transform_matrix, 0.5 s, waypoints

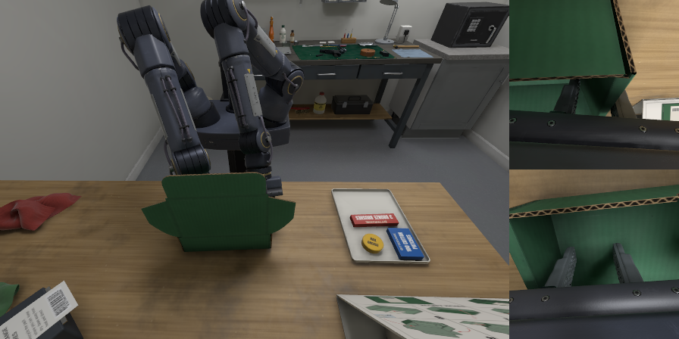R 521 -34 875, 0 0 -100, -6 100 0, 46. L 531 138 897, 58 14 -80, -6 99 13, 35. Base. Camera 916 135 1422, -76 -5 -65, -4 100 -2
right matrix: -0.998 -0.061 0.005 0.521 -0.061 0.998 0.000 -0.034 -0.005 0.000 -1.000 0.875; gripper: 0.046
left matrix: -0.815 -0.060 0.577 0.531 0.028 0.989 0.143 0.138 -0.579 0.132 -0.805 0.897; gripper: 0.035
base: 0.000 0.000 0.000

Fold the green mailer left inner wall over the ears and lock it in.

right matrix: -0.998 -0.062 0.001 0.521 -0.062 0.998 -0.001 -0.034 -0.001 -0.001 -1.000 0.861
left matrix: -0.800 -0.069 0.595 0.533 0.090 0.968 0.233 0.152 -0.593 0.240 -0.769 0.899; gripper: 0.034
